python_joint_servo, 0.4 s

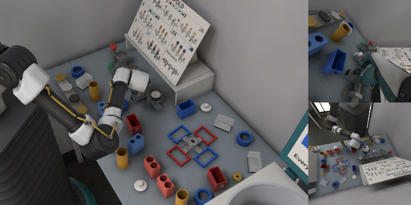R joints -9 45 108 62 -52 -48, 427 -358 78, 27 -9 -96, 63 77 10, 14, tips 14 32 124, 23 62 125, 6 61 125, -10 43 56, -22 41 51. Torso joints 424. Base. Camera -556 -792 1186, 63 22 -74, 33 -94 0
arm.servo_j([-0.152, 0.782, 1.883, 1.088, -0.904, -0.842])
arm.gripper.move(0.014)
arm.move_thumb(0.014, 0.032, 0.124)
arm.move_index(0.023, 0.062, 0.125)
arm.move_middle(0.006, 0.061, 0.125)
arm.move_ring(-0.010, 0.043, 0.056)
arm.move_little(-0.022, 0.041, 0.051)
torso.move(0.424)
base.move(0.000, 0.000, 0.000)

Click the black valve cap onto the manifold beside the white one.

arm.servo_j([-0.145, 0.761, 1.853, 1.101, -0.900, -0.878])
arm.gripper.move(0.000)
arm.move_thumb(0.015, 0.044, 0.121)
arm.move_index(0.022, 0.056, 0.123)
arm.move_middle(0.006, 0.054, 0.123)
arm.move_ring(-0.011, 0.042, 0.056)
arm.move_little(-0.021, 0.041, 0.052)
